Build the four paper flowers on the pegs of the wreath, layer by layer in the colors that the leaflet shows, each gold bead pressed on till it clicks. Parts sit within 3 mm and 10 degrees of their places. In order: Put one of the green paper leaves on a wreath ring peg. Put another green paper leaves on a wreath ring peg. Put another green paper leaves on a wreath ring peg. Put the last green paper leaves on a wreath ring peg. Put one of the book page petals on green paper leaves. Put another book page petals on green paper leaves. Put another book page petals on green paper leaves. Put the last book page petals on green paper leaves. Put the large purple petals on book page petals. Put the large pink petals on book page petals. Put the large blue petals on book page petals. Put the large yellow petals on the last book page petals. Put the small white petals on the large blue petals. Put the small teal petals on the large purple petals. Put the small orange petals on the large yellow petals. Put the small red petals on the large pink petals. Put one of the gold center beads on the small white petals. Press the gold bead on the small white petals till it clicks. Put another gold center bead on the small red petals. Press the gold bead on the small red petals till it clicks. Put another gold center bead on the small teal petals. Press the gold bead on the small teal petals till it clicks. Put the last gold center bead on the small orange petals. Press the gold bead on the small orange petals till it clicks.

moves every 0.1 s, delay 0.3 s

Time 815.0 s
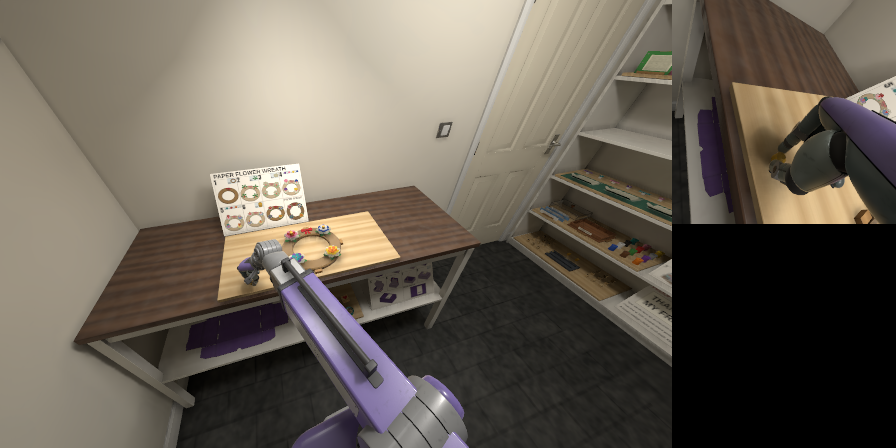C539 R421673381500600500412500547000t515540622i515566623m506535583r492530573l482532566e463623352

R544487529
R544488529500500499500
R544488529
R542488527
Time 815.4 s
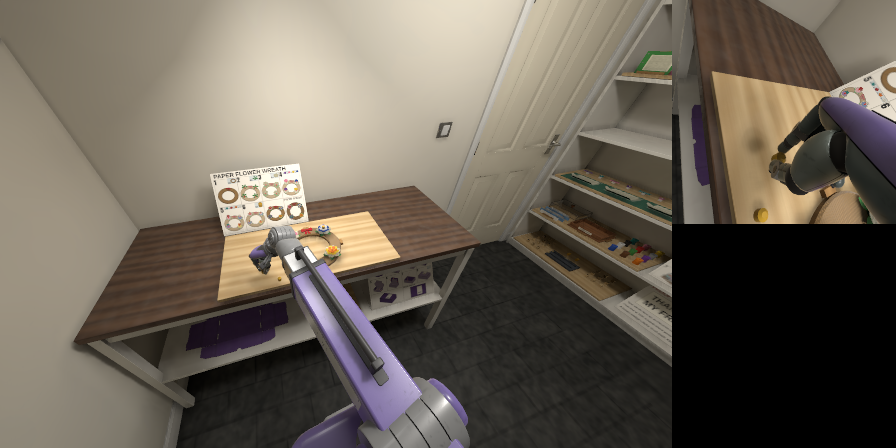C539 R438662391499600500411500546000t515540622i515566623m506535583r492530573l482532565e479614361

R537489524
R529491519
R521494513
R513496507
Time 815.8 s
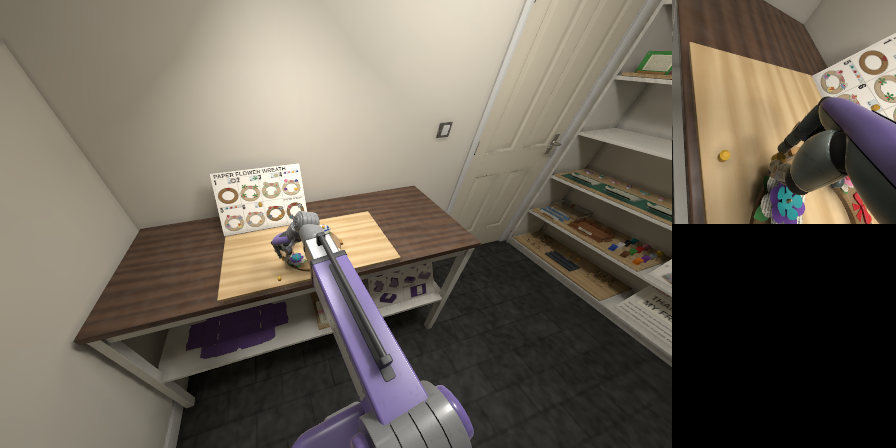C539 R452661401500600500412500547000t515540622i515566623m506535583r492530573l482532565e489613369

hold
hold
hold
hold
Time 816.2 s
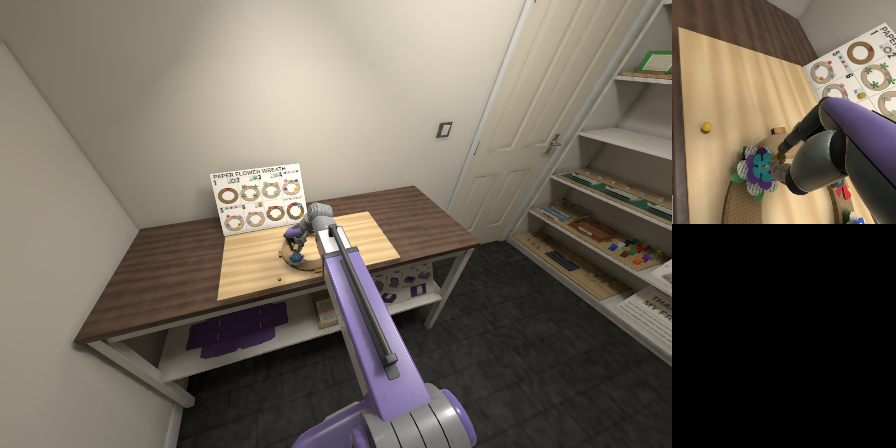C539 R459659406500600500412500547000t515540622i515566623m506535583r492530573l482532565e493612373

hold
R500500500
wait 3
R500508499502500502500
R500516498504500503500
R500516498
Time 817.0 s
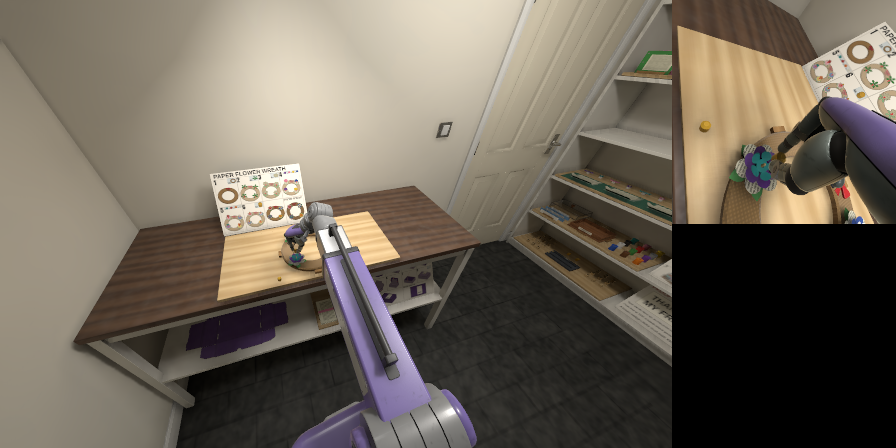C539 R459659406500600500412500547000t515540622i515566623m506535583r492530573l482532565e493612373

R501510499
R501505500
R501503500
R501503500
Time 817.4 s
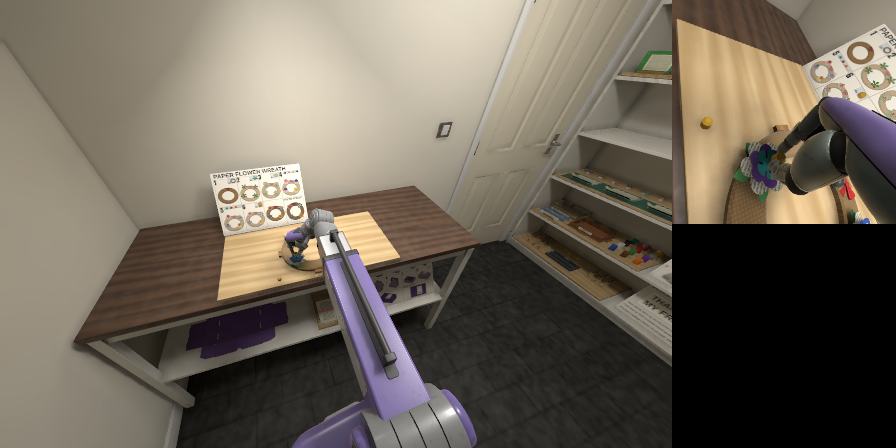C539 R458665406498600503412497547000t515540622i515566623m506535582r492530573l482532565e494618371

R501503500
R501502499
hold
hold
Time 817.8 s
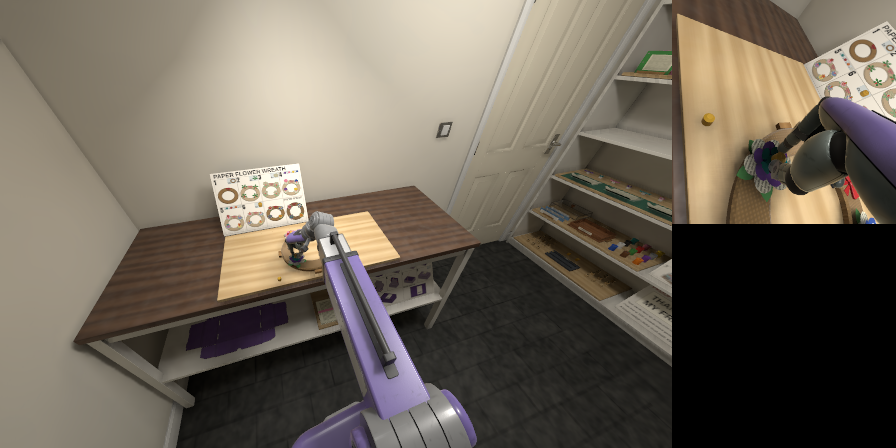C539 R459666406498600503412497547000t515540622i515566623m506535582r492530573l482532565e494619371

hold
Rt500502499i500499500
Rt500499500i500501500r500499500
Rr500499500
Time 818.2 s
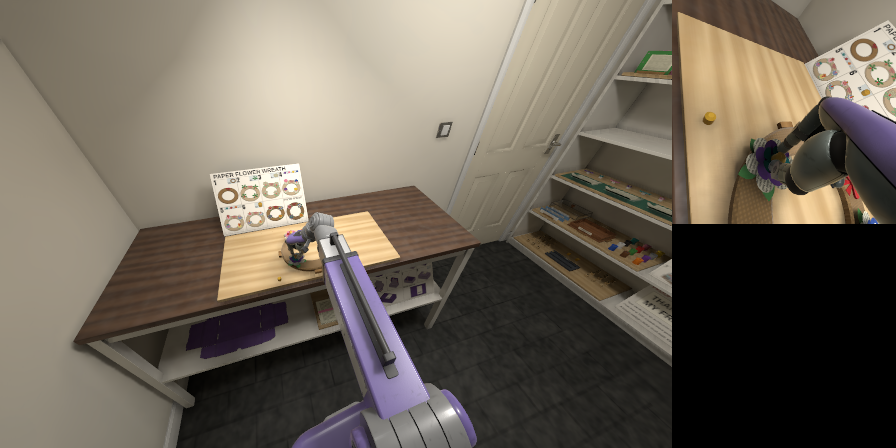C539 R459667406498600503412497547000t515540622i515566623m506535582r492530573l482532565e494619371

Ri500501500r500501500
Rt500499500i500501500r500501500
Ri500502500
Rt500494500i500505500m500501502r500500501l500500501
Rt500490500m500501503r500500502l500500502
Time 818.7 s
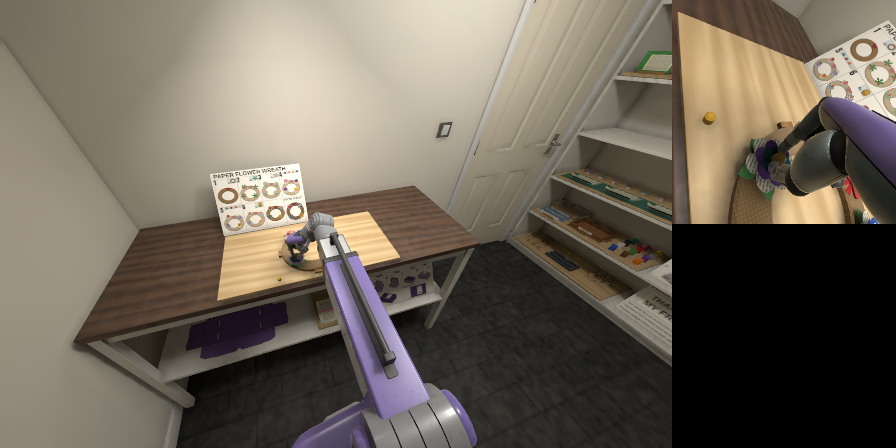C539 R459667406498600503412497547000t515538622i515566623m506535582r492530574l482532565e494619371

Rr499501503l500500504
Rt500492500m500501503
Rt500497500i500499500r500501502l500501502
Ri500498500r500500501l500501502
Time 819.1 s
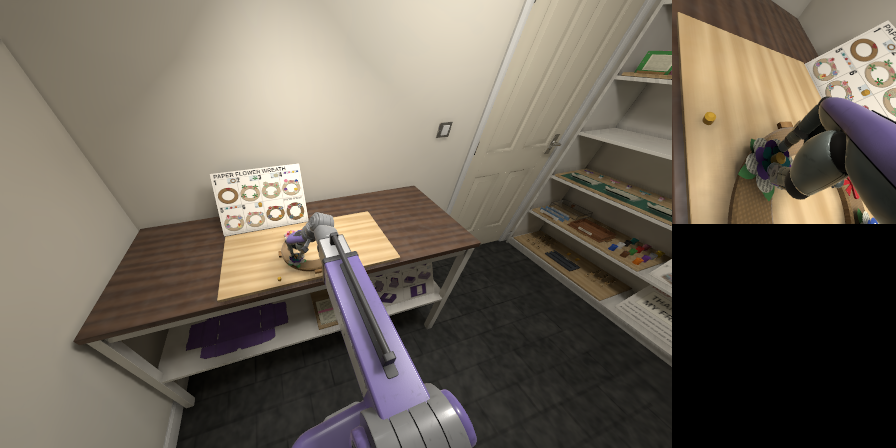C539 R459667406498600503412497547006t515532622i515571623m506535584r492530575l482532567e494619371

Ri500497500
Rt500501500i500497500
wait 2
R500497500
R500493500
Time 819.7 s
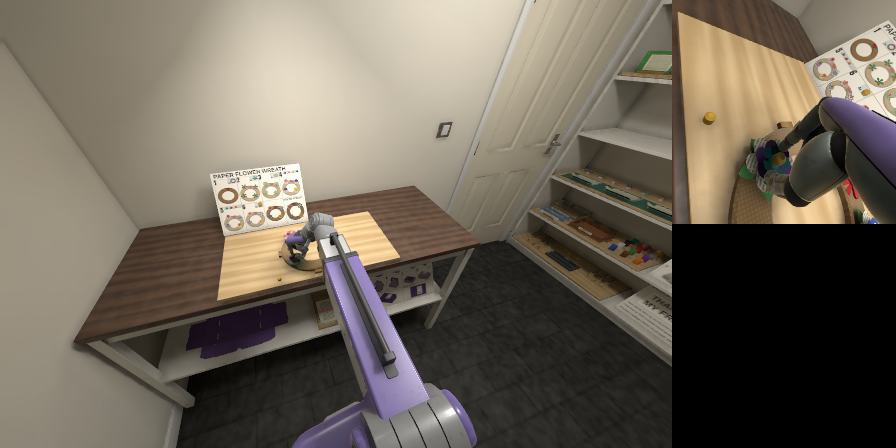C539 R459667406498600503412497547009t515527622i515568623m506536586r491531578l482532570e494619371

R501491500
R503490499
R505492498499500500500
R508495496497500498500
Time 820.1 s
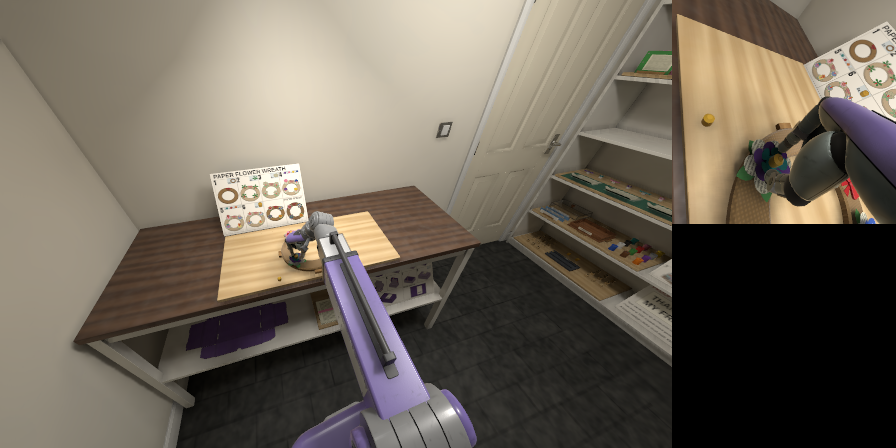C539 R458665406498600503412497547009t515528622i515567623m506536586r491531579l482532570e494618371

R509499496497500498500
R507501497
R504504498
R502505499
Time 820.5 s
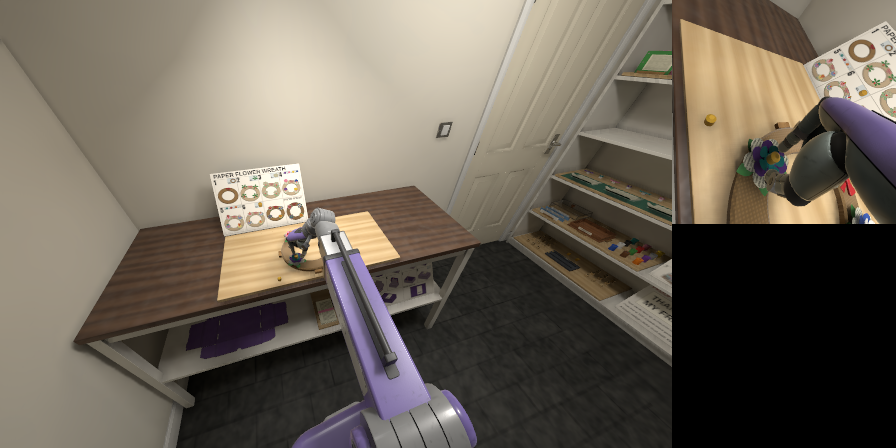C539 R461663405500600501412499547009t515528622i515567623m506536586r491531579l482532570e495615371

R501506500
R501507500
R501509500
R501511500
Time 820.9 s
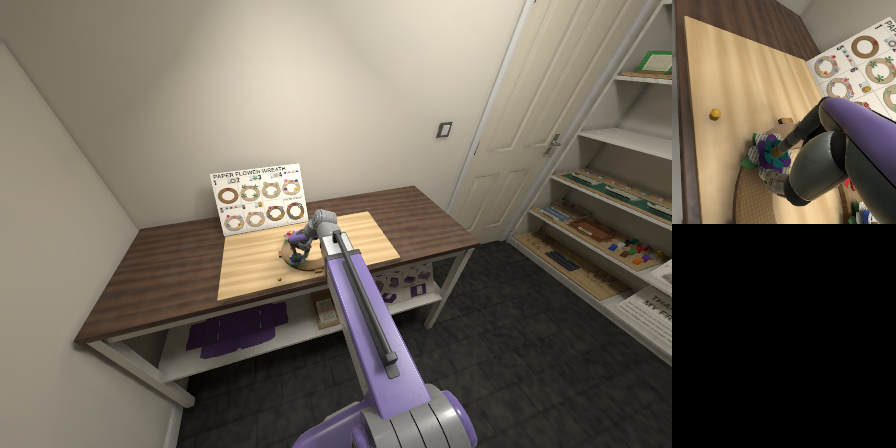C539 R462665404499600500412499547009t515528622i515568623m506536586r491531579l482532570e496617371

R501511500
Ri500499500
hold
hold
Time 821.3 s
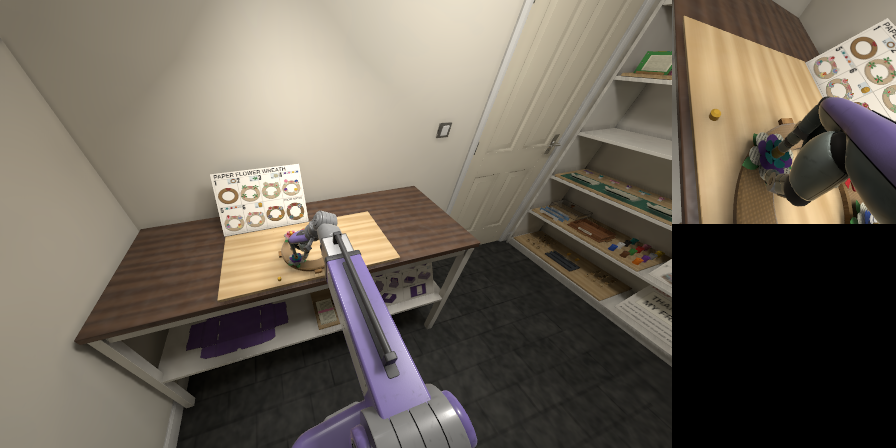C539 R465662406498600501411498546009t515528622i515568623m506536586r491531579l482532570e499615373

R501505500
R500498499
R493491493
R484488485i500499500
R474497476
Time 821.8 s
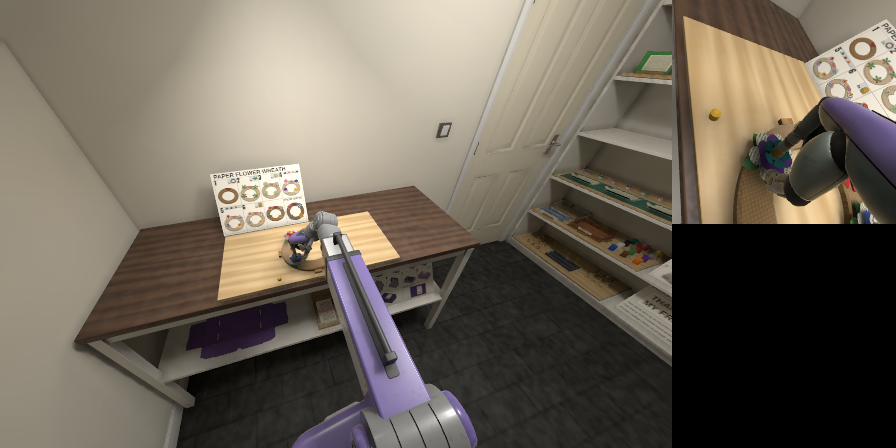C539 R465662406498600501411498546009t515528622i515568623m506536586r491531579l482532570e499614372

R468511471i500501500
R469519471i500501500
R473519475
R481513482
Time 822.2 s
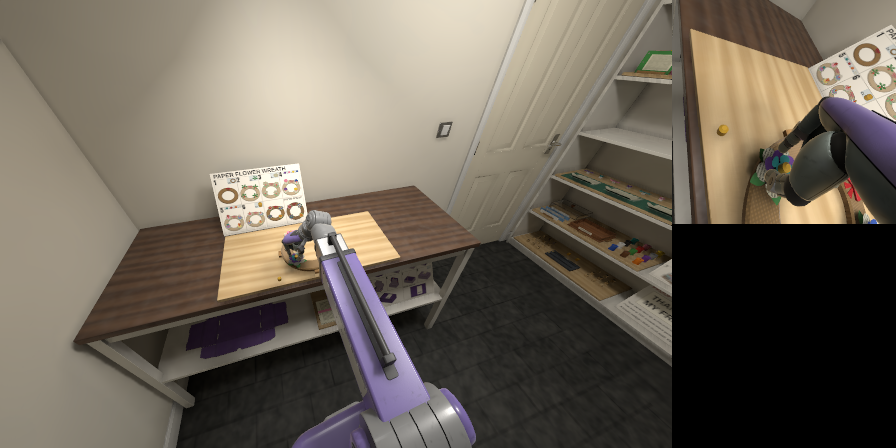C538 R454661398500600500412500547009t515528622i515567623m506536586r491531579l482532570e488614363

R488508488
R495503494
hold
hold
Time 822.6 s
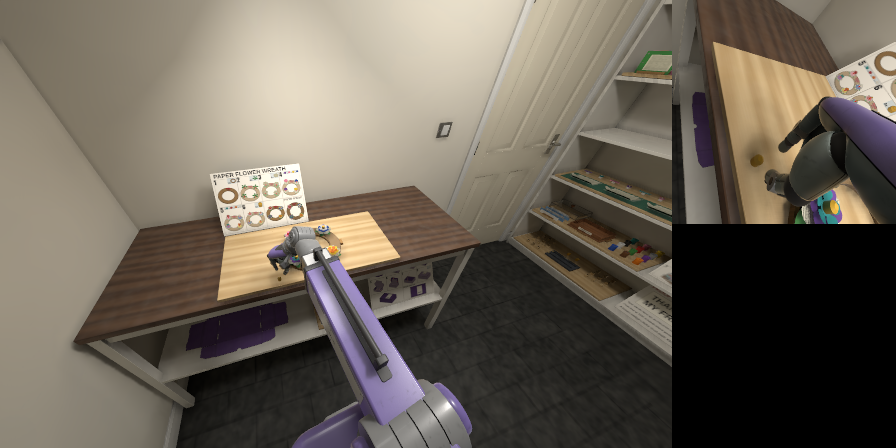C539 R444670388500600500412500547009t515528622i515568623m506536586r491531579l482532570e481621356

hold
R501505500
R501511500
R501514500
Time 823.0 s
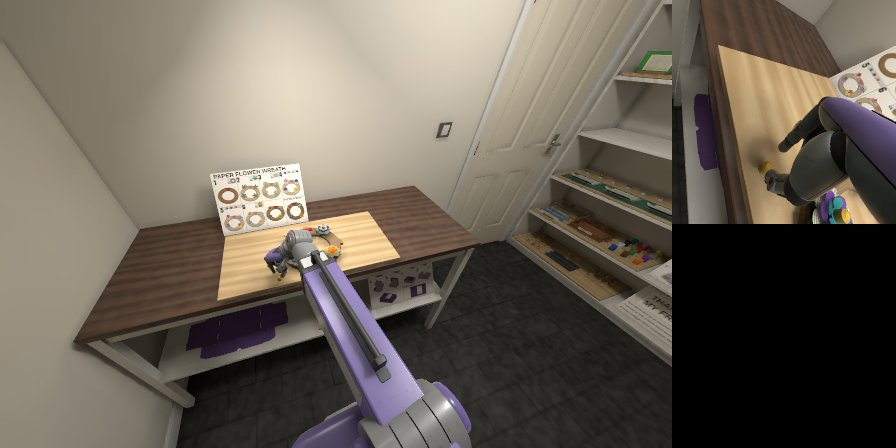C539 R443671388500600500412500547009t515528622i515568623m506536586r491531579l482532570e481622355

R501513500
R501510499
R501507499
hold
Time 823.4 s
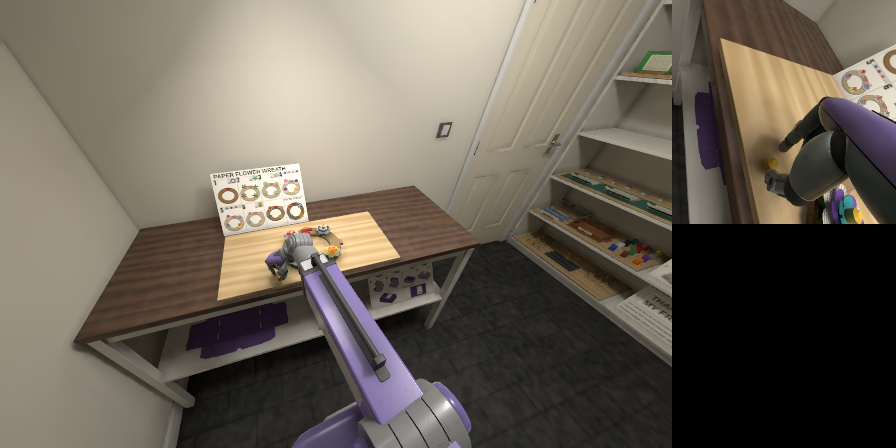C539 R443676388500600500412500547009t515528622i515568623m506536586r491531579l482532570e481626356

hold
hold
Rt500505500i500498500
Rt500506500i500497500
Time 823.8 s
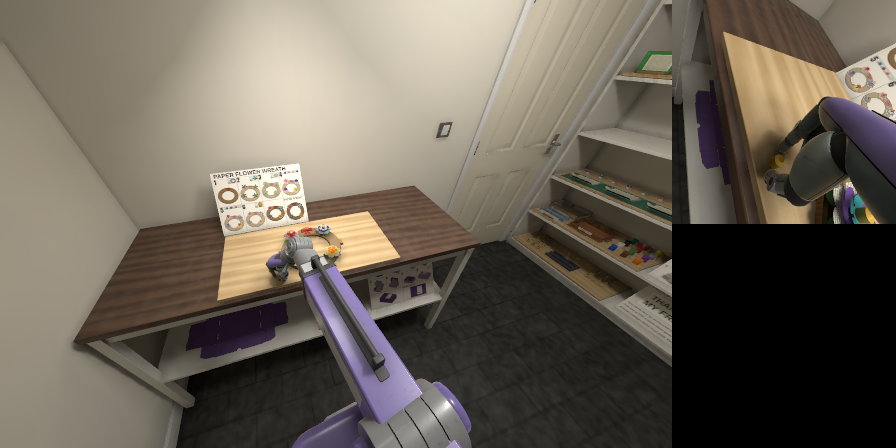C539 R443678387500600500412500547009t515528622i515568623m506536586r491531579l482532570e481628355

Rt500506500i501496500
Rt500506499i501496499
Ri501495499
Rt500504500i500498500
Rt500499500i499505501
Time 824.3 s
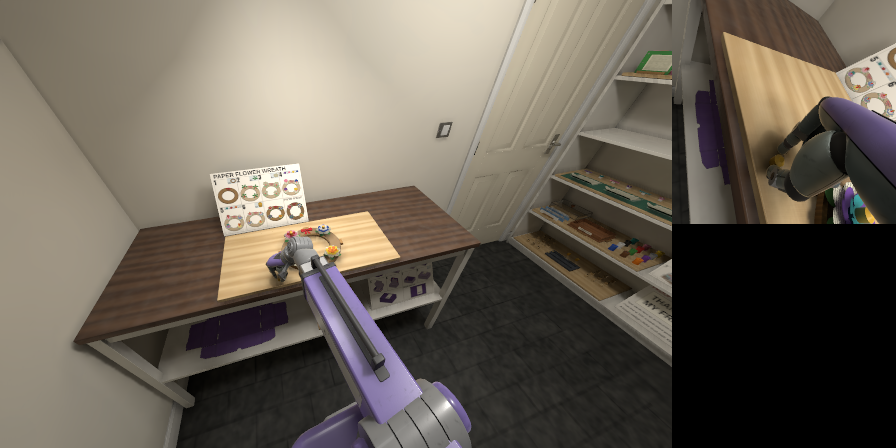C539 R443678387500600500412500547001t515534622i516564622m506536586r491531579l482532570e481628355

Rt500501499i499503501m500499498r500499497l501500499
Rt500503499i500501500m500499497r500499496l501500498
Rt500504499i500497500m500499496l501499497
Rt500500501i500499500m500501502r500500501l500500502
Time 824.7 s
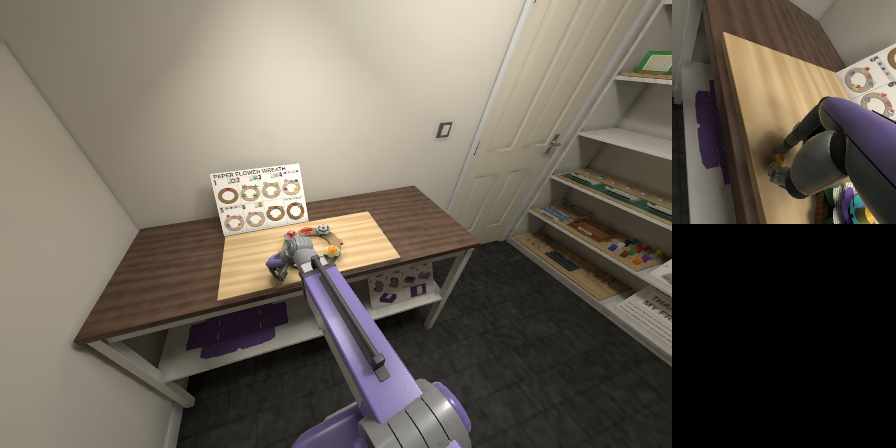C539 R443678387500600500412500547000t515536622i515566623m506536586r491531578l482532570e481627355

Rt500499500i500501500
Rt500501499i500499500m500500501r500501500l500501501
Rt500504499i500498500m500499498r500500497l501500499
Rm500499496r500499496l501500498
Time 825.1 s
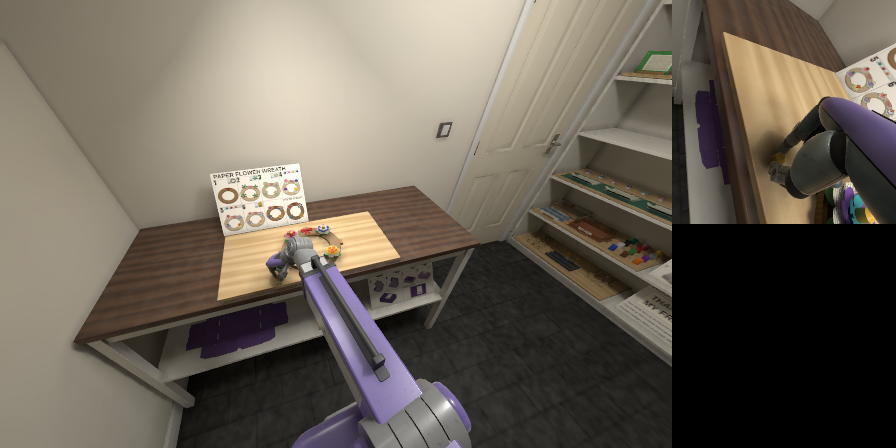C539 R443678387500600500412500547000t515537622i515565623m506536586r491531578l482532569e481627355

Ri500498500m500499497r500499496l501500498
hold
Ri500497499m500499498
hold
